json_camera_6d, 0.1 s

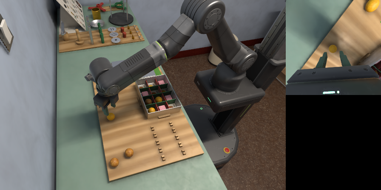R -145 60 794, -3 64 77, 48 -66 57, 41. Base. Camera 749, 3 -64 -77
{"arm": {"position": [-0.145, 0.060, 0.794], "rotation": [-0.874, -0.391, 0.288, 0.485, -0.665, 0.569], "gripper": 0.041}, "base": [0.000, 0.000, 0.000]}

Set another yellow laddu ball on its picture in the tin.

{"arm": {"position": [-0.146, 0.067, 0.800], "rotation": [-0.874, -0.391, 0.288, 0.485, -0.665, 0.569], "gripper": 0.041}, "base": [0.000, 0.000, 0.000]}
